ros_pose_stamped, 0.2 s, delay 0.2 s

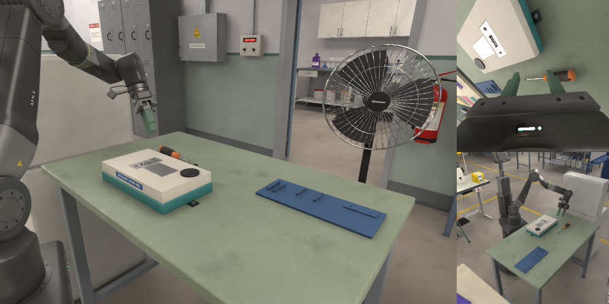R 476 303 119, 10 -43 -90, 8 90 -42, 55. Base. Camera 200 -625 371, 50 80 -33, 85 -53 1
pose: {position: {x: 0.4765, y: 0.3035, z: 0.1185}, orientation: {x: 0.030, y: 0.973, z: -0.220, w: 0.058}}
gripper: {position: 0.0555}
base: {forward: 0.0000, left: 0.0000, turn_left: 0.000}

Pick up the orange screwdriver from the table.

pose: {position: {x: 0.4860, y: 0.3107, z: 0.1127}, orientation: {x: -0.113, y: 0.957, z: -0.264, w: 0.034}}
